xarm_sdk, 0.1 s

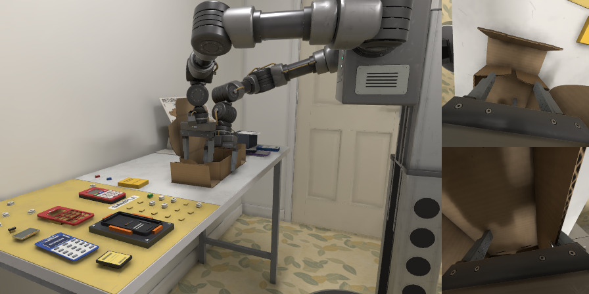R 525 21 19, -1 35 -94, -100 7 4, 100. L 565 123 79, 1 0 -100, 100 -6 1, 80. Base. Camera 186 1013 308, 31 -93 -20, -95 -32 0
right.set_servo_cartesian([525.5, 20.8, 19.2, 177.8, 20.1, -94.7])
right.set_gripper_position(771)
left.set_servo_cartesian([564.6, 122.6, 78.9, 179.3, 0.0, 86.4])
left.set_gripper_position(614)
base.move(0.0, 0.0, 0.0)

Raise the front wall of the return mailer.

right.set_servo_cartesian([526.9, 20.4, 11.1, 176.1, 19.9, -95.1])
left.set_servo_cartesian([562.4, 123.9, 65.7, 180.3, 0.0, 86.5])
left.set_gripper_position(617)
base.move(0.3, 0.0, 0.0)
